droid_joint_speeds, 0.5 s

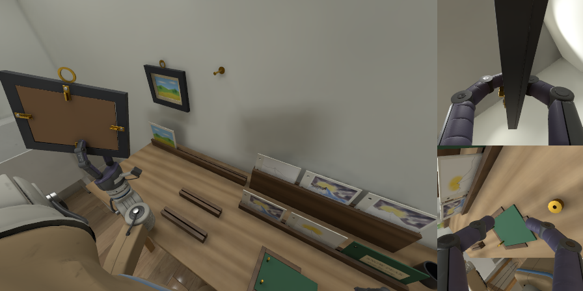R joints 41 75 -66 138 -37 -19 -95, 298 -206 92, 34 58 -75, -57 -50 -65, 40, tips 0 -28 146, 0 28 147. L joints -9 -5 30 103 49 73 41, 189 499 339, 2 25 97, 78 60 -17, 5, tips 0 12 145, 0 -9 143. Torso joints 527. Base. Head 31 39. Camera 90 44 588, 66 41 -63, 52 -85 0

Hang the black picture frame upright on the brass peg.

[0.00, 0.01, 0.00, 0.01, 0.00, 0.00, 0.00, 0.68, 0.000, 0.000, 0.000, 0.000, 0.000, 0.000, 0.70, 0.14, 0.05, -0.47, 0.51, 0.63, -0.91, 1.00, 0.000, -0.002, -0.002, 0.000, -0.001, 0.003, -0.001, 0.000, 0.000, 0.000, 0.00, 0.00]
